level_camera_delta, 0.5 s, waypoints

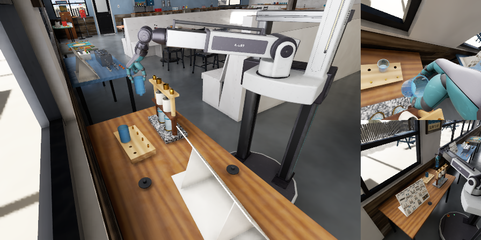R -240 353 985, 20 98 -5, -95 20 22, 50, tips 14 13 122, 24 78 123, 6 79 123, -8 29 65, -17 31 57. Base. Camera 683, -2 53 85, 100 4 0

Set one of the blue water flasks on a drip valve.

R577416547500500498485t502518497i499489499m500491498r500500499l500499502 B500500500
